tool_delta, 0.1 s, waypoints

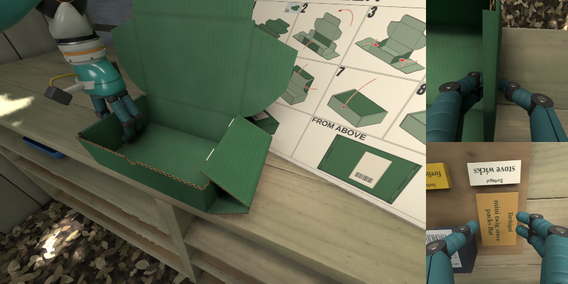R 674 127 124, 1 100 0, -91 1 41, 57, tips 0 -37 145, 12 37 147, -12 37 147. L -193 236 296, 7 100 -3, -91 8 42, 3, tips 0 8 142, 12 -13 145, -12 -13 145. Base. Head 0 42. Camera 1041, 0 67 74, 100 0 0

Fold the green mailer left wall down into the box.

R501501500500500500501t500500500i500500500m500501500 L500500500500500498497t500480487i500512495m500513495 B498486505 E503496
